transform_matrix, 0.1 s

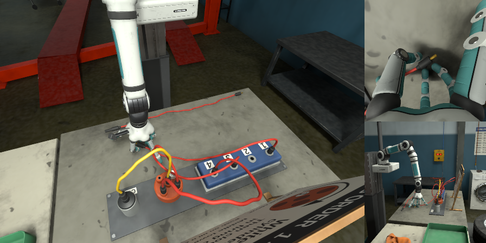R 482 -156 16, -8 -7 -99, -70 72 1, 31, tips 0 -24 146, 113 -37 129, 14 19 146, -13 18 146, -109 -35 133. Base. Camera 930 -163 637, -61 26 -75, 36 93 2
matrix: -0.711 -0.699 -0.080 0.482 -0.695 0.715 -0.070 -0.156 0.106 0.006 -0.994 0.016; gripper: 0.031; thumb: 0.000 -0.024 0.146; index: 0.113 -0.037 0.129; middle: 0.014 0.019 0.146; ring: -0.013 0.018 0.146; little: -0.109 -0.035 0.133
base: 0.000 0.000 0.000

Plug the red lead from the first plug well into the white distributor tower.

matrix: -0.711 -0.698 -0.080 0.482 -0.695 0.716 -0.071 -0.156 0.107 0.005 -0.994 0.014; gripper: 0.023; thumb: 0.000 -0.019 0.146; middle: 0.011 0.016 0.146; ring: -0.012 0.016 0.147; little: -0.113 -0.037 0.129
